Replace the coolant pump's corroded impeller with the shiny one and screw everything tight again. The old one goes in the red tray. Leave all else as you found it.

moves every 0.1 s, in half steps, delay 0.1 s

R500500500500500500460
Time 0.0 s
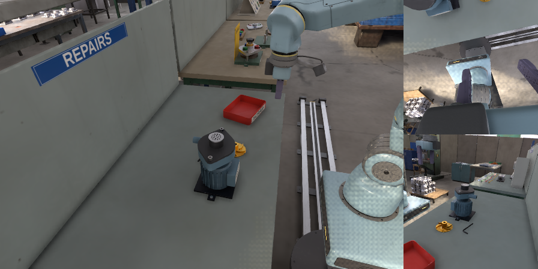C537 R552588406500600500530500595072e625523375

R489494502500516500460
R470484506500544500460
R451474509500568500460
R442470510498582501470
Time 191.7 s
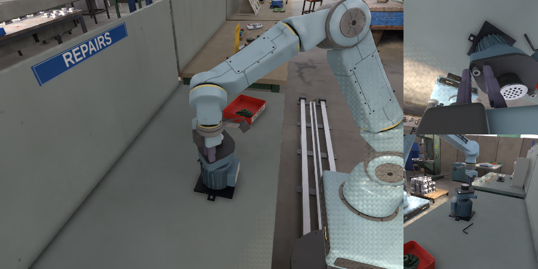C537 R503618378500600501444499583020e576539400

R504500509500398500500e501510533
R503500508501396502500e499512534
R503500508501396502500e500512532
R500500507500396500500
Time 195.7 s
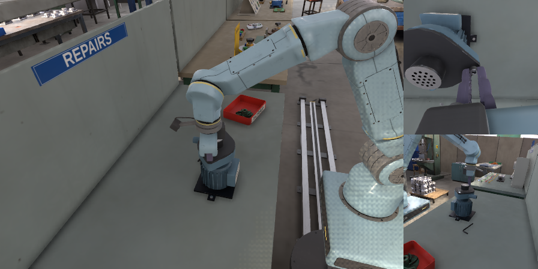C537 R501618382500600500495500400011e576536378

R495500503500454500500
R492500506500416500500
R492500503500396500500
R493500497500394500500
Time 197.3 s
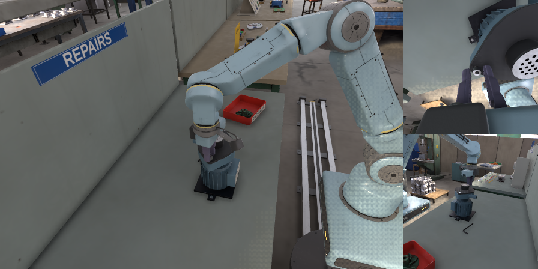C537 R500618379500600500537500593020e575539393

R508498502501392502500e506504530
R508500502500392500500
R508500504498394501500
R508500504498396501500
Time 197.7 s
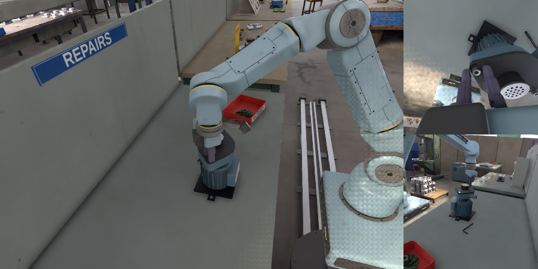C537 R502618379500600500447500585020e576540400

R506500508501398502500
R504500509501398502500
R504500509499394503500
R500500507498396501500e496514537
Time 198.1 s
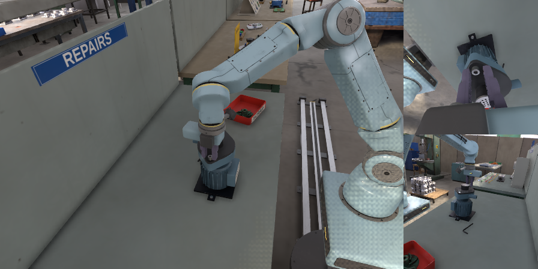C537 R503618380500600501405500533020e576541404

R495500506500396500500
R493500504501412502488
R495500503501454502500
R497500499500504500500
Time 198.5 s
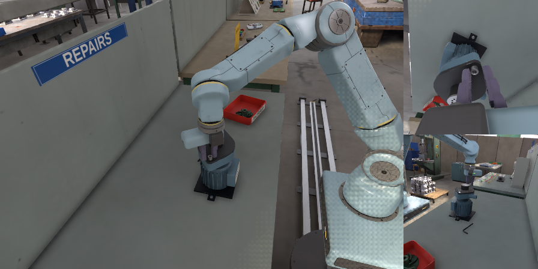C537 R503618381499600500410499456018e575544411

R498502497499556498500
R499502496499594498500
R498502494499608498500e504488473
R498502494502608499497
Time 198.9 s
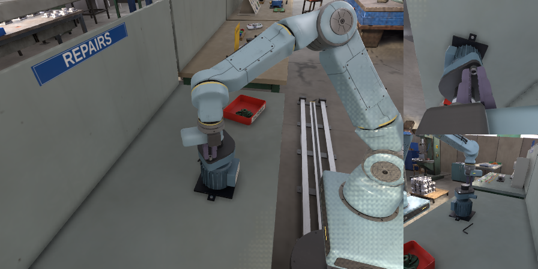C537 R503618381500600500400500501011e575542407

R496502493502610499497
R494502495500608500497
R492502496500606500497
R492502496499608498497e497496478
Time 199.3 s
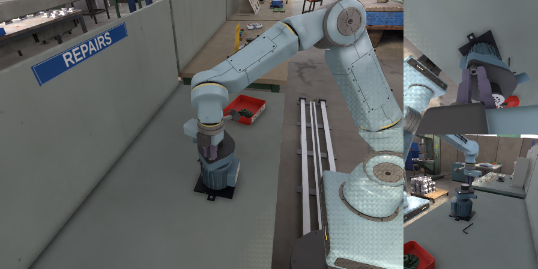C537 R502618380500600500432500573010e576539400

R492502498500608500500e497498481
R490502500500608500500
R490502500500610500500
R491502501500608500500
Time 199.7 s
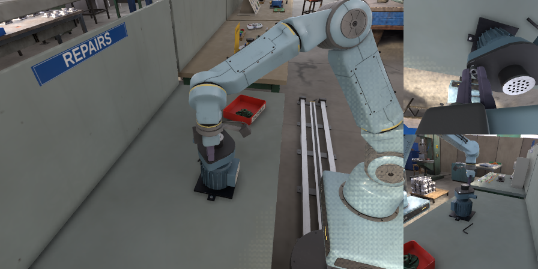C537 R502618379500600500506500600010e575539395

R491502504500608500500
R491502504500608500500
R492502506500608500500
R495502506500606500500e495500486
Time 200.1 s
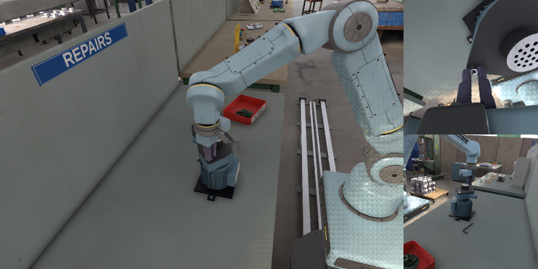C537 R501618380500600500570500572011e575538390

R495502506500608500500
R496502508500608500500
R497502507500608500500
R497502507500608500500
